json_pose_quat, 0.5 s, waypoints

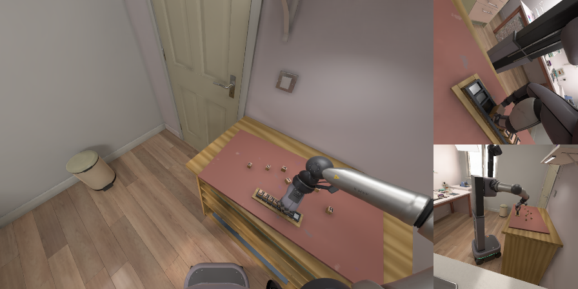R 339 -250 917, 24 7 -97, -80 58 -15, 8, tips 13 25 104, 13 52 106, 6 38 53, -8 36 47. Base. Head 0 48. Camera 129 -3 1488, 67 0 -74, 0 -100 0
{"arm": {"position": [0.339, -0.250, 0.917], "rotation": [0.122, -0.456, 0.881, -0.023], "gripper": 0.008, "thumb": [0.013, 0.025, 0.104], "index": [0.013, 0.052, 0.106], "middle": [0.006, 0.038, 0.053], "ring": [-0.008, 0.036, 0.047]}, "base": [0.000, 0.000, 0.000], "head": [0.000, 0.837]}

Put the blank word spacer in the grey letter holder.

{"arm": {"position": [0.341, -0.246, 0.913], "rotation": [0.073, -0.451, 0.887, -0.063], "gripper": 0.000, "thumb": [0.014, 0.037, 0.100], "index": [0.015, 0.039, 0.101]}}
